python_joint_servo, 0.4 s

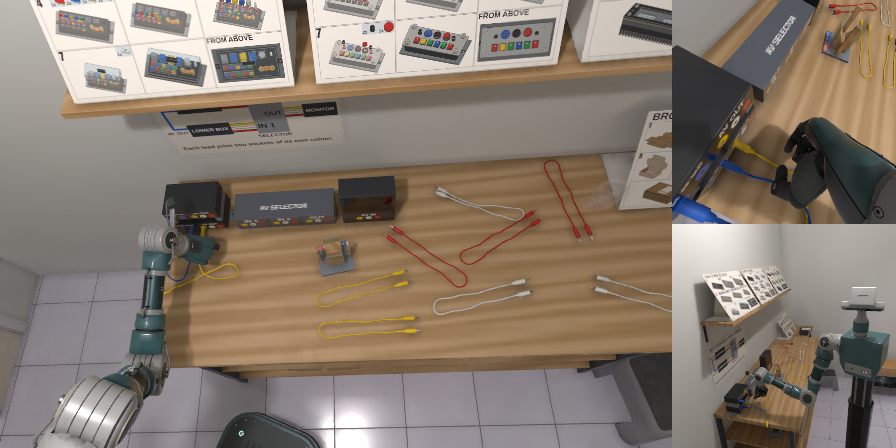R joints 21 6 69 97 -29 -97 87, 285 -581 69, 48 -5 -88, -83 -35 -43, 10, tips 17 29 106, 17 65 108, 6 43 74, -10 40 66, -22 39 59. Torso joints 855. Base. Camera -384 -316 1276, 24 -35 -91, -92 -37 -10
arm.servo_j([0.361, 0.112, 1.205, 1.694, -0.500, -1.690, 1.525])
arm.gripper.move(0.010)
arm.move_thumb(0.017, 0.029, 0.106)
arm.move_index(0.017, 0.065, 0.108)
arm.move_middle(0.006, 0.043, 0.074)
arm.move_ring(-0.010, 0.040, 0.066)
arm.move_little(-0.022, 0.039, 0.059)
torso.move(0.855)
base.move(0.000, 0.000, 0.000)

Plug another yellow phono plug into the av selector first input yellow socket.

arm.servo_j([0.356, 0.110, 1.205, 1.706, -0.496, -1.699, 1.512])
arm.gripper.move(0.013)
arm.move_thumb(0.017, 0.026, 0.106)
arm.move_index(0.017, 0.068, 0.108)
arm.move_little(-0.021, 0.039, 0.060)
